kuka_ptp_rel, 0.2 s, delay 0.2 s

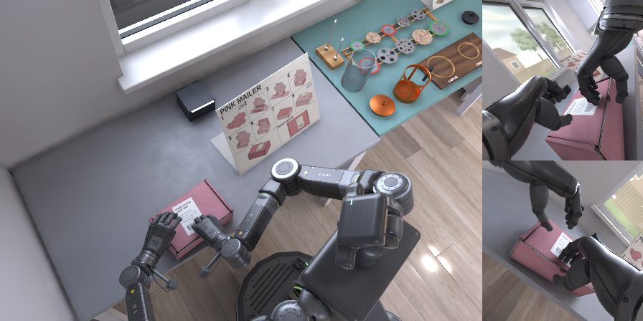R joints 61 -10 -92 92 9 -108 98, 402 148 83, 24 -5 -97, 96 -13 24, 34, tips 15 22 124, 21 71 126, 4 71 125, -13 72 122, -28 74 109. L joints 74 63 -101 89 5 43 62, 475 195 129, 21 -64 -74, -24 70 -67, 36, tips 15 -22 124, 21 -72 125, 4 -72 126, -12 -73 122, -27 -75 109. Torso joints 299. Base. Camera 95 399 1428, 26 -36 -89, -75 -66 5

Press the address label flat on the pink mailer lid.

R: GRIP(34.4)
L: GRIP(35.8)
